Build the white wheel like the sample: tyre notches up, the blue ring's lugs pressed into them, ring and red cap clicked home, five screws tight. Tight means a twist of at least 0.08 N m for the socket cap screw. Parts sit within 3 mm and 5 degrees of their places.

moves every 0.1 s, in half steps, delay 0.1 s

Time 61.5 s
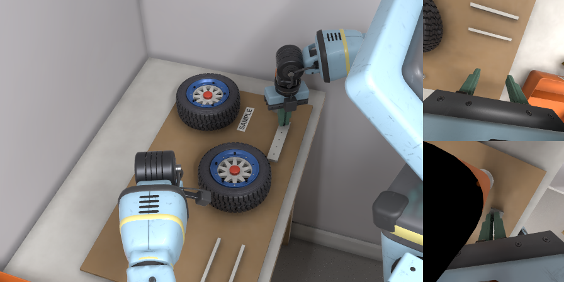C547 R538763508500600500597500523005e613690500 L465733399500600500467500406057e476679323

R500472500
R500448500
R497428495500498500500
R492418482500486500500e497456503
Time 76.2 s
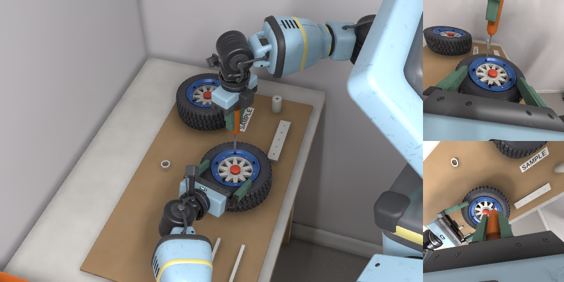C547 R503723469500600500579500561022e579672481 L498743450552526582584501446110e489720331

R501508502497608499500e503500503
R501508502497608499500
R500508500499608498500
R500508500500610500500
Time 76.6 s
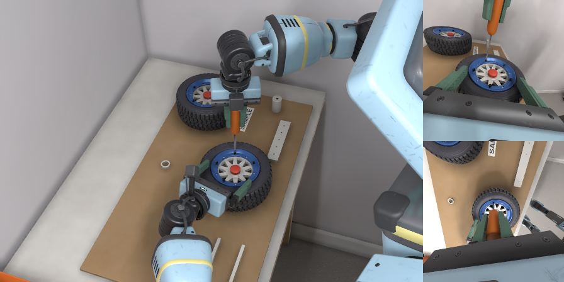C547 R503723469500600500596500474022e579671481 L498743450552526582584501446110e489720331

R500508500500610500500
R500508500500608500500
R500508500499610498500
R500508500499608498500
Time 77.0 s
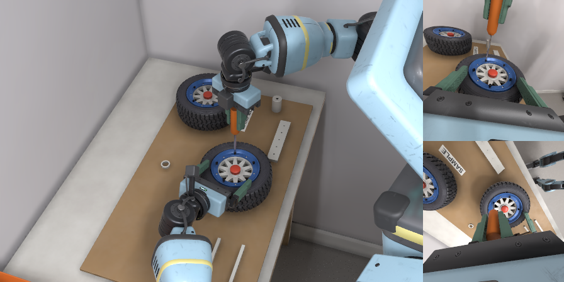C547 R504723469500600500546500411022e580671481 L498743450552526582584501446110e489720331

R499508498500610500500
R499508498500608500500
R497508499500600500500
R498508501500562500500
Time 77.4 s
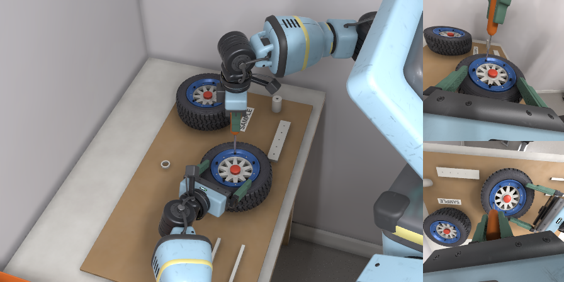C547 R504723469500600500473500404022e580671481 L498743450552526582584501446110e489720331

R498508501500522500500
hold
hold
R498500501500488500500
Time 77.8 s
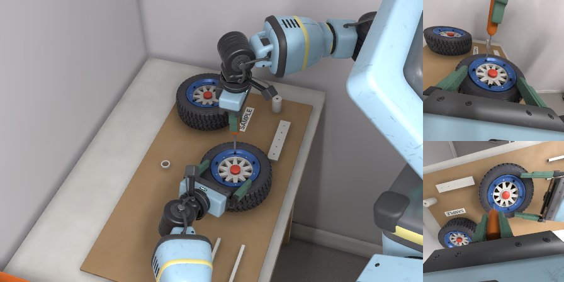C547 R504723469500600500469500405022e579671481 L498743450552526582584501446110e489720331

R499494503500472500500
R499492503500442500500
R499496503500412500500
R498500501500398500500
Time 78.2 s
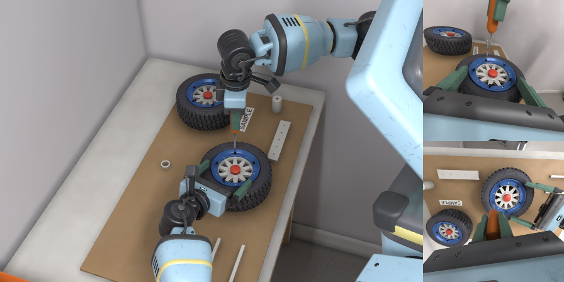C547 R504722469500600500512500401022e580671481 L498743450552527581584501446110e489720331

R498502501500398500500
R499502503500398500500
R499502503501396502500
R499500503501396502500
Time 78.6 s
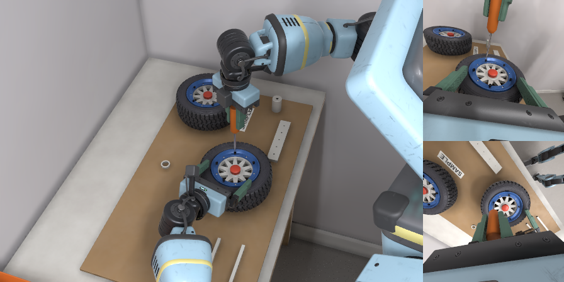C547 R503722469500600500578500438022e580671481 L498743450552527581584501446110e489720331

R498500501500394500500
R498502501502396499500
R498502501502396499500
R498500501500396500500
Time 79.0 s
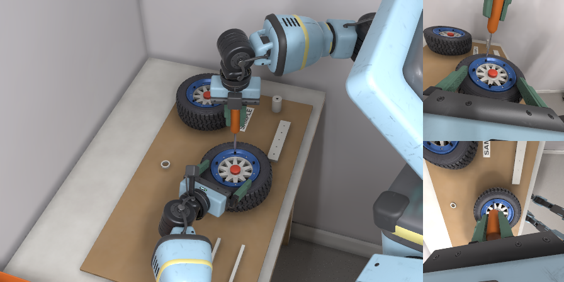C547 R503722469500600500597500523022e579672481 L498743450552527581584501446110e489720331

R496500502500396500500
R496502502500396500500
R497502499500398500500
R497500499501398502500
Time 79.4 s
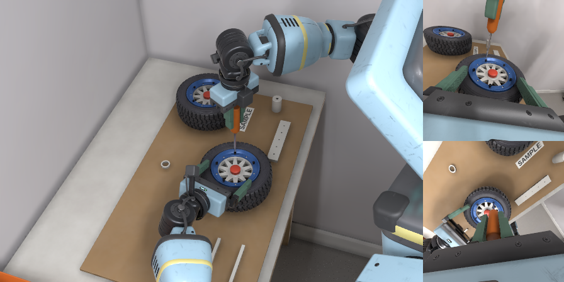C547 R503722469500600499552501586022e579672480 L498743450552527581584501446110e489720331

R498502501503404501500
R501510502502440499500
R500516500499486498500
R498510501500544500500
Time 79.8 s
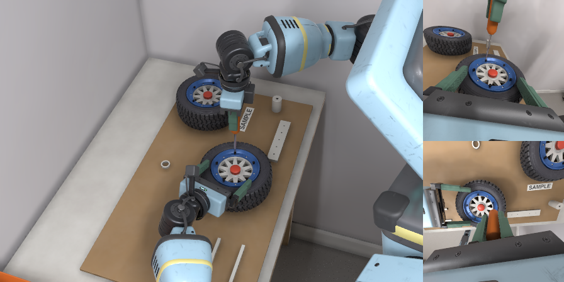C547 R503723469500600500520500598022e579673480 L498743450552527581584501446110e489720331

R501510502500590500500
R501510502498610501500e504498505
R501510502498614501500
R501510502497614499500
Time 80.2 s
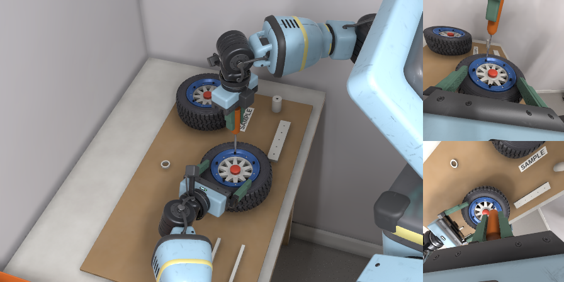C547 R503723469500600500581500559022e579672481 L498743450552527581584501446110e489720331

R498510501497614499500
R500510500498614501500
R500510500500614500500
R500510500498614501500
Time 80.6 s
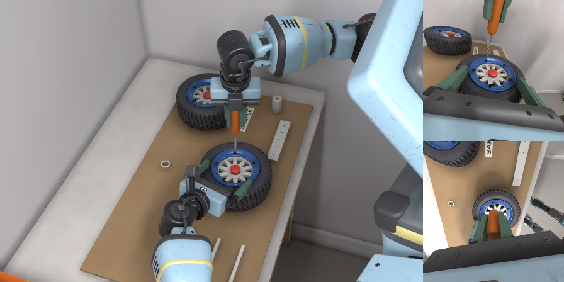C547 R503723469500600500597500478022e579672481 L498743450552526582584501446110e489720331

R500510500498614501500
R498510501500614500500
R497510499500612500500
R497510499500612500500
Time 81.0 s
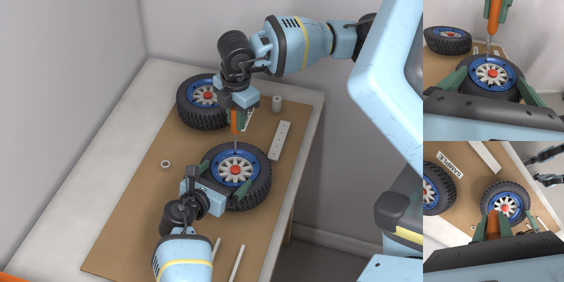C547 R504723469501600500548499412022e579672481 L498743450552526582584501446110e489720331

R498510501500614500500
R498510501500614500500
R498510501500616500500
R498510501500616500500
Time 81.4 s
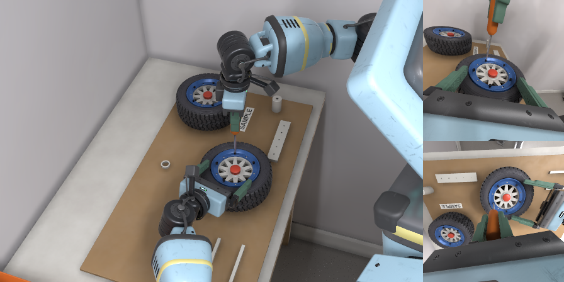C547 R503723468500600499455499411022e579672481 L498743450552526582584501446110e489720331

R496510502500616500500e500496500
R496510502500618500500
R496510502501620497500
R496510502501618497500
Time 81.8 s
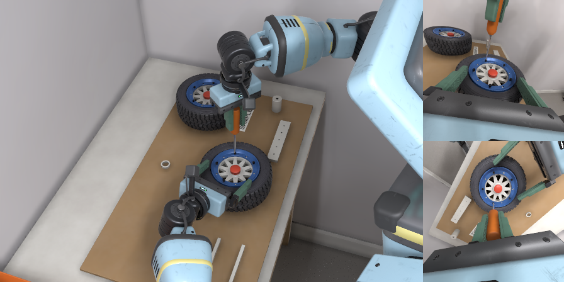C547 R503723468500600499406500467022e579671480 L498743450552526581584501446110e489720331

R497510503500620500500
R497510503500620500500
R497510503499620498500
R499510503499606498500
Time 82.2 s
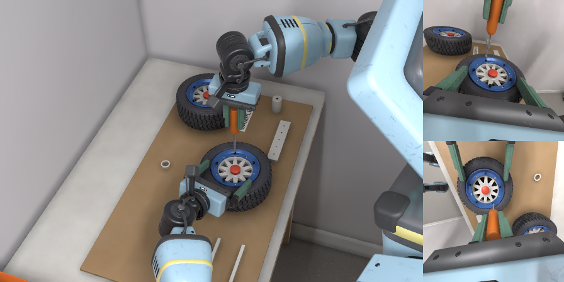C547 R502723468500600500415500553022e579670480 L498743450552527581584501446110e489720331

R499510503500562500500
hold
hold
R501502502500490500500
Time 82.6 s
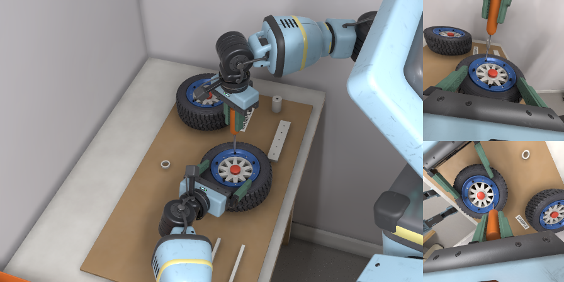C547 R502723468500600500431500573022e579670480 L498743450552527581584501446110e489720331

R501496502500474500500
R501494502500438500500
R500496500500404500500
R500500500502388499500
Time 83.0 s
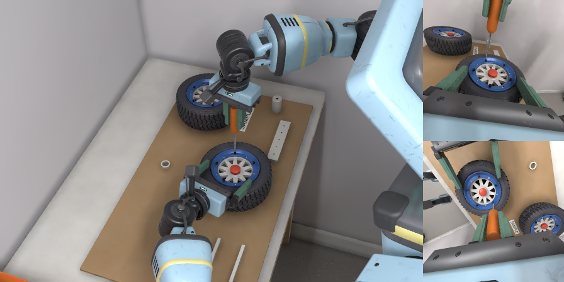C547 R503722469500600500403500526022e579670481 L498743450552527581584501446110e489720331

R500502500502386499500
R502502499500386500500
R502502499500384500500
R501502502501386502500
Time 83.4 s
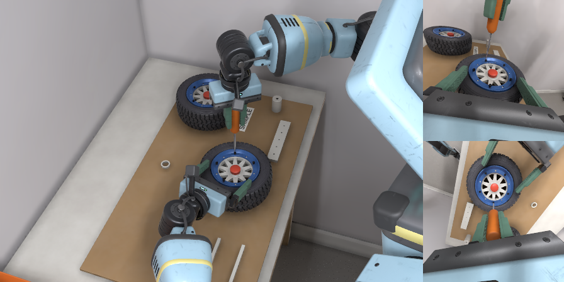C547 R503722468500600500413500451022e579671481 L498743450552527581584501446110e489720331

R501502502501386502500
R501502502500386500500
R499502503502384499500
R499502503502384499500
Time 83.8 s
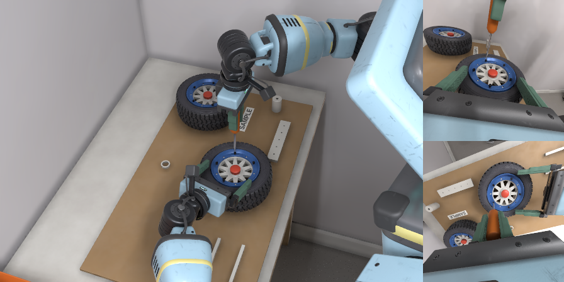C547 R503722469500600500493500400022e579671481 L498743450552527581584501446110e489720331

R501500502500386500500
R499500503500386500500
R499502503500384500500
R498502501500386500500
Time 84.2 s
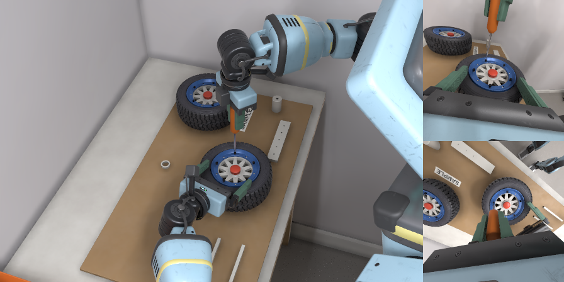C547 R503722469500600500564500423022e579672481 L498743450552527581584501446110e489720331

R499500503501384502500
R497500503501384502500
R496500502500386500500
R498502501502384499500
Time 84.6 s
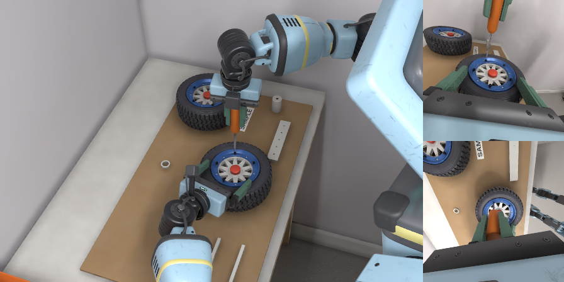C547 R503722469500600500599500511022e579672481 L498743450552527581584501446110e489720331

R498502501502386499500
R498502501500386500500
R497500499500386500500
R498500501500384500500
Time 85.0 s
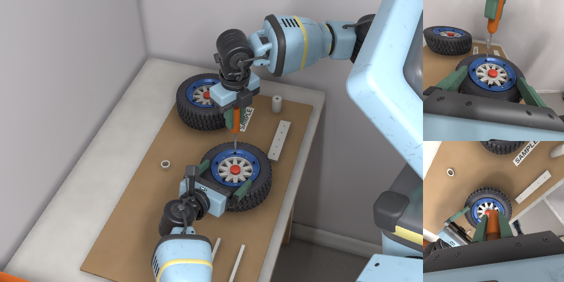C547 R503722469500600500555500584022e579672481 L498743450552527581584501446110e489720331

R498502501500394500500
R498510501500434500500
R498516501501486502500
R500512500500544500500
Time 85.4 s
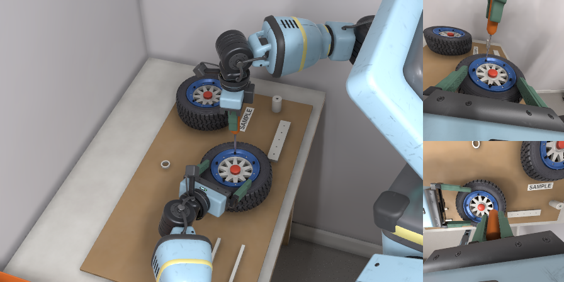C547 R503723469500600499524501597022e579673480 L498743450552527581584501446110e489720331

R499508503500590500500
R499508503499610498500
R501508502499612498500e502496504
R501508502500612500500e504496505
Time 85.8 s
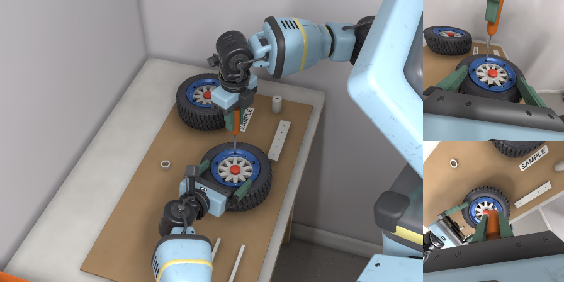C547 R503724469500600500587500550022e579672481 L498743450552526582584501446110e489720331

R501508502500612500500e503502503
R501508502500614500500e503502503
R501508502499616498500e503502503
R501508502498614501500e503502503
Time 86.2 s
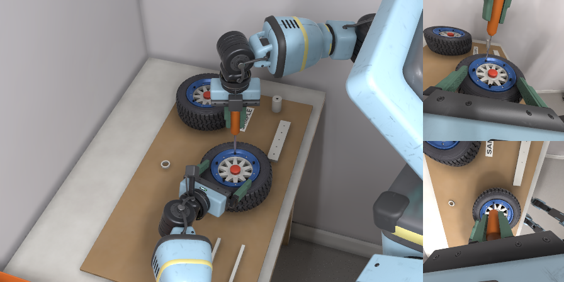C547 R503724469500600500598500478022e579672481 L498743450552526582584501446110e489720331

R500508500500614500500
R500508500500614500500
R500508500500614500500
R500508500498614501500
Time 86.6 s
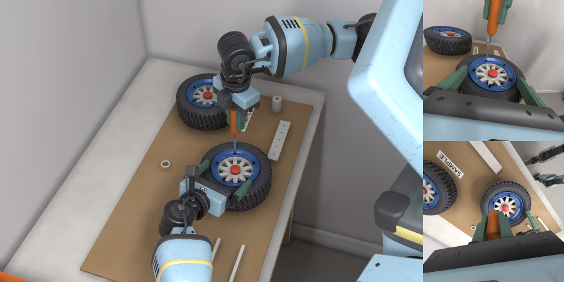C547 R504724469500600500538500407022e580672481 L498743450552526581584501446110e489720331

R497508499499614498500
R497508499499614498500
R497508499500614500500
R498508501498614501500
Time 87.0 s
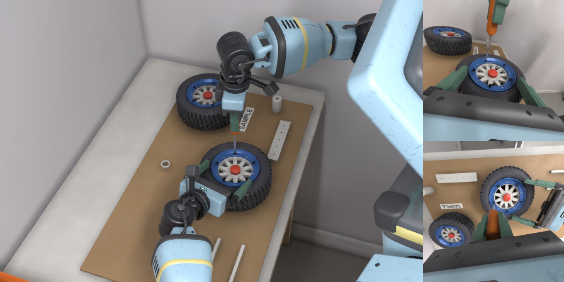C547 R503724469500600500465500406022e579672481 L498743450552526581584501446110e489720331

R498508501500614500500
R496508500500614500500
R496508500500616500500
R496508502500618500500
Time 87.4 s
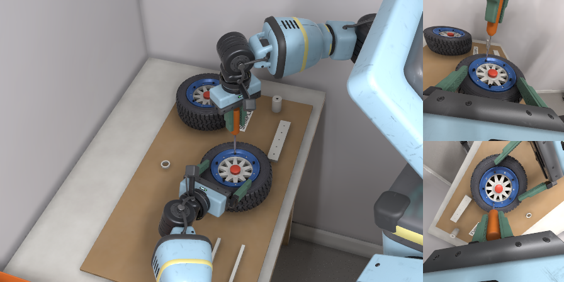C547 R503724468500600500403500476022e579672480 L498743450552526581584501446110e489720331

R496508502500618500500
R497508503500620500500
R497508503498618501500e501496502
R497508503498610501500
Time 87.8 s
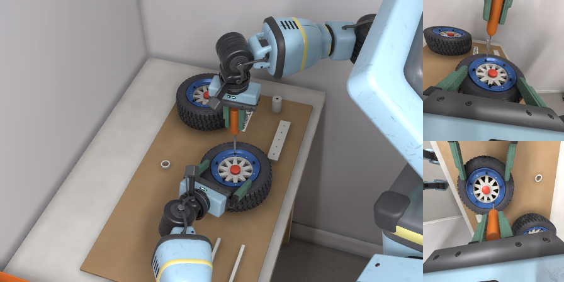C547 R503724468500600500420500559022e579671480 L498743450552526581584501446110e489720331

R497508503500568500500
hold
hold
R499508503500500500500
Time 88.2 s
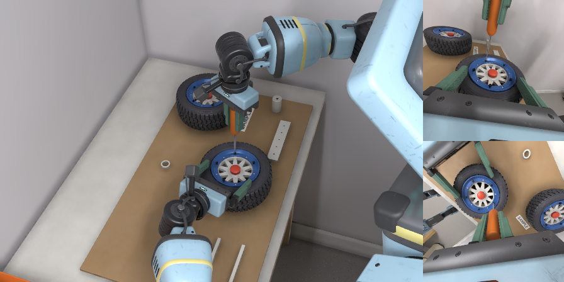C547 R503724468500600500432500573022e579671480 L498743450552526581584501446110e489720331

R499500503500490500500
R499494503500474500500
R500492500501438502500
R502496499501404502500
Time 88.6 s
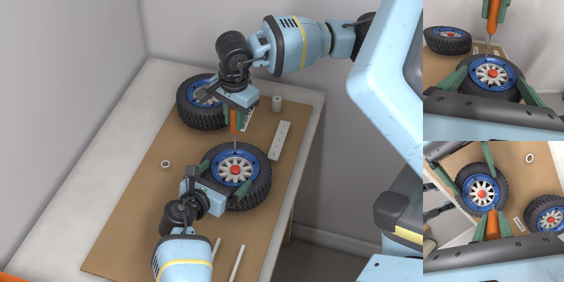C547 R503723469500600500416500554022e579671480 L498743450552526581584501446110e489720331

R500500500500390500500
R500502500502386499500
R500502500503384501500
R501502502501384502500
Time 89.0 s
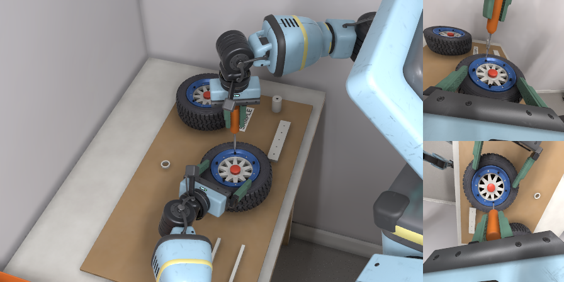C547 R503723468500600500404500472022e579671481 L498743450552527581584501446110e489720331

R501500502500384500500
R500500500500386500500
R500502500500386500500
R501502502500384500500
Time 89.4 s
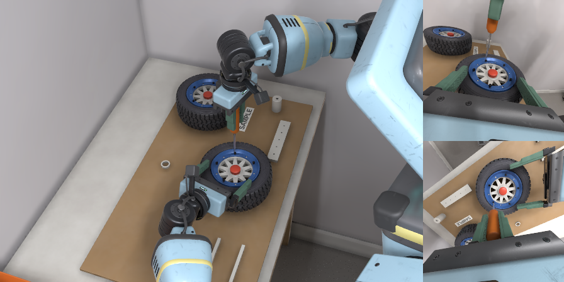C547 R503723469500600500461500408022e579672481 L498743450552527581584501446110e489720331

R502500504500386500500
R499500503501386502500
R499502503501384502500
R499502503502386499500
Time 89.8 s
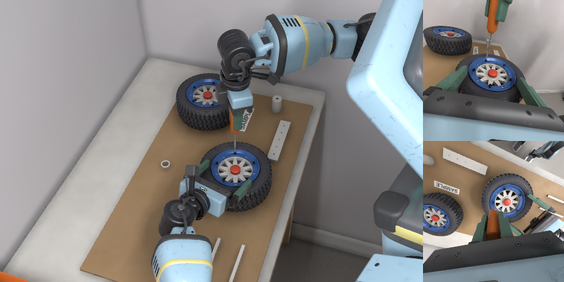C547 R503723469500600500546500411022e580672481 L498743450552527581584501446110e489720331

R499502503502386499500
R498500501500384500500
R499500503500386500500
R496502502501384502500
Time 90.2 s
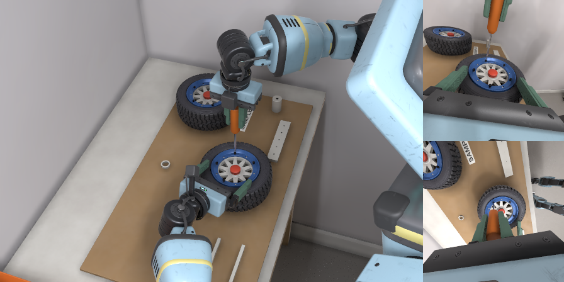C547 R503722469500600500599500489022e579672481 L498743450552527581584501446110e489720331

R496502502501386502500
R498500501502386499500
R498500501502384499500
R497502499500384500500
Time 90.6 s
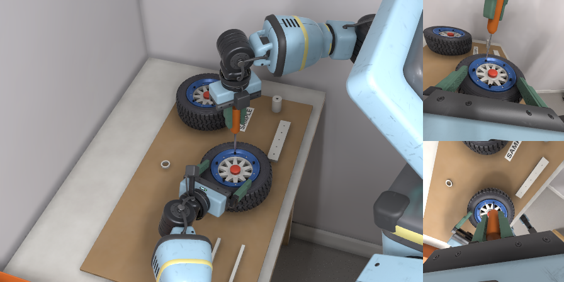C547 R503722469500600500572500569022e579672481 L498743450552527581584501446110e489720331

R498502501500386500500
R498502501500394500500
R498508501500434500500
R500516500500484500500
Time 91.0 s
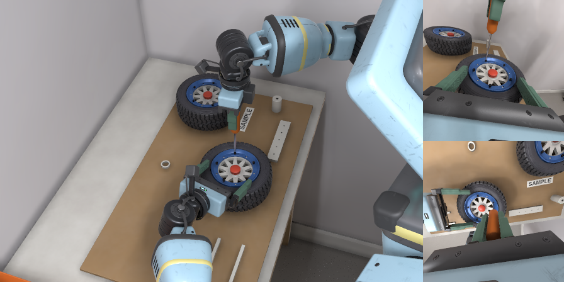C547 R503723469500600499519501598022e579673480 L498743450552527581584501446110e489720331

R500512500500544500500
R499508503500590500500
R499508503499608498500
R501508502499614498500
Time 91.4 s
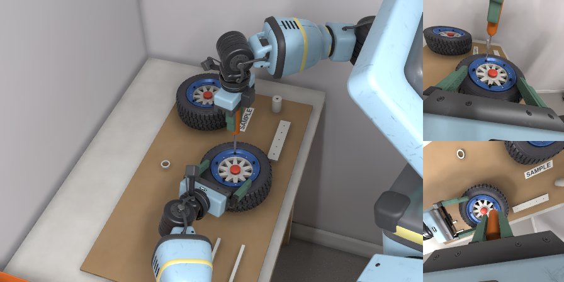C547 R503724469500600500574500567022e579673480 L498743450552527581584501446110e489720331

R501508502500614500500
R501508502500614500500e504496505
R501508502498614501500
R501508502498614501500
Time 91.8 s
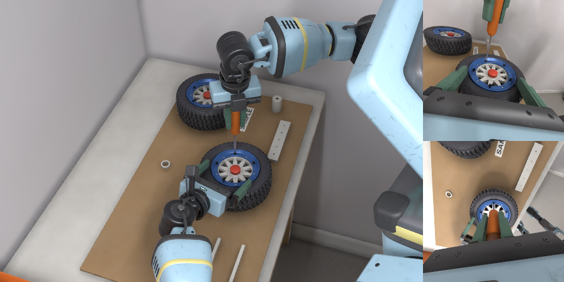C547 R503724469500600500599500488022e579672481 L498743450552526582584501446110e489720331

R500508500499614498500
R500508500499614498500
R500508500500612500500
R500508500500612500500
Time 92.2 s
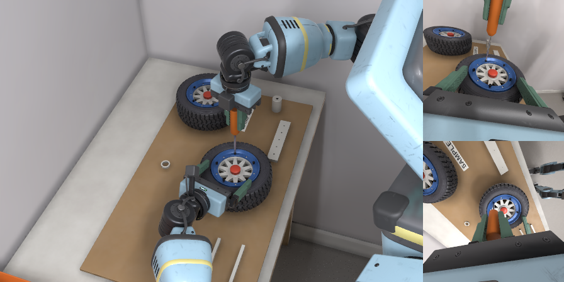C547 R503724469500600500565500424022e579672481 L498743450552526582584501446110e489720331

R499508498500614500500
R499508498500614500500
R497508499498614501500
R498508501498614501500
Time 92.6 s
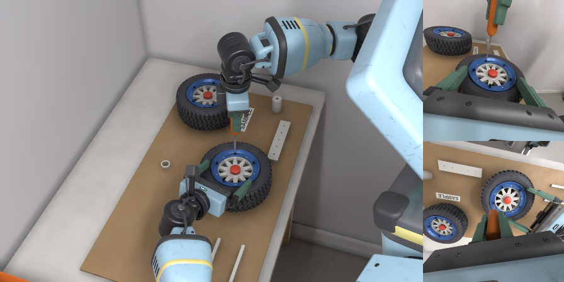C547 R504724469500600500485500401022e579672481 L498743450552526581584501446110e489720331

R497508499498614501500
R496508500500612500500
R496508500499614498500
R496508502498616501500
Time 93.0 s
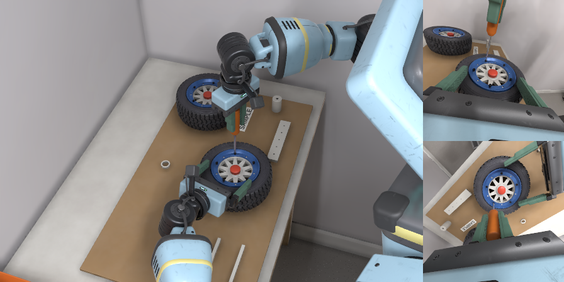C547 R503724468500600500416500446022e579673481 L498743450552527581584501446110e489720331

R496508502498616501500
R496508502500620500500
R496508502500620500500
R497508503500620500500e500496500
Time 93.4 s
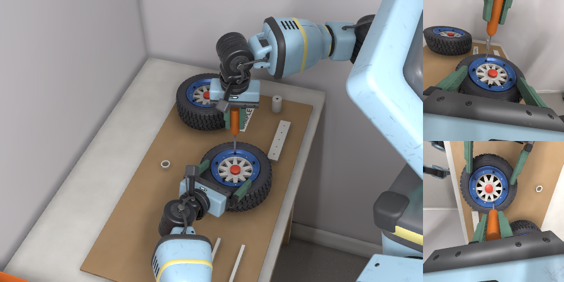C547 R503724468500600500409500542022e579673480 L498743450552527581584501446110e489720331

R497508503500608500500
R497508503500564500500
R499508503500522500500
hold
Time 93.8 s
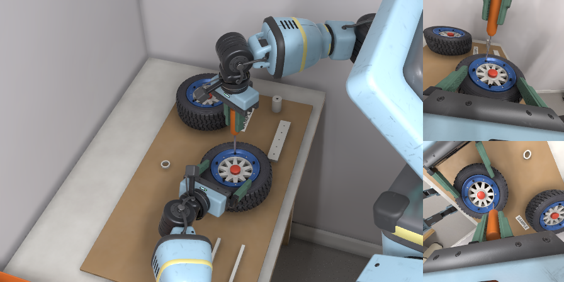C547 R503724468500600500432500573022e579672480 L498743450552527581584501446110e489720331

hold
R499500503500490500500
R499494503500474500500
R499492503500438500500
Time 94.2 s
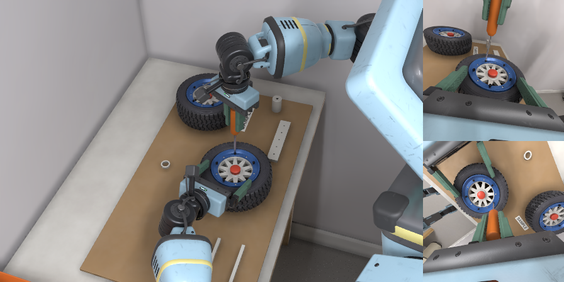C547 R503723469500600500421500561022e579672480 L498743450552526581584501446110e489720331

R500496500500404500500
R501500497501388502500
R500502500501384502500
R501502502502386499500
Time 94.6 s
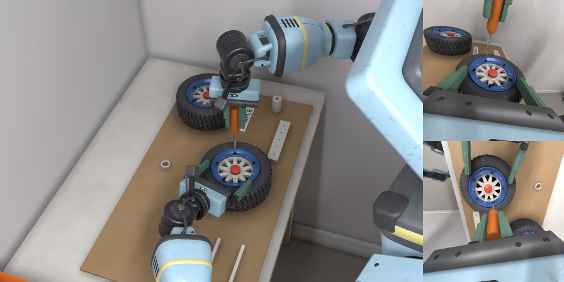C547 R503723469500600500400500493022e579672481 L498743450552527581584501446110e489720331

R502502499502386499500
R500500500500386500500
R501500502500384500500
R501502502501386502500
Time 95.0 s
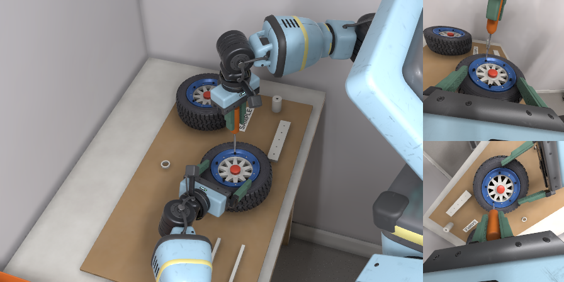C547 R503723468500600500442500419022e579672481 L498743450552527581584501446110e489720331

R501502502501386502500
R499500503500386500500
R499500503500384500500
R499502503500384500500
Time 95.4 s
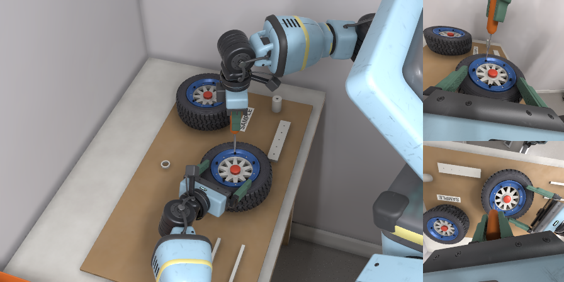C547 R503723469500600500526500403022e579672481 L498743450552527581584501446110e489720331

R500502504502386499500
R499502503503384501500
R498500501501384502500
R498500501500386500500
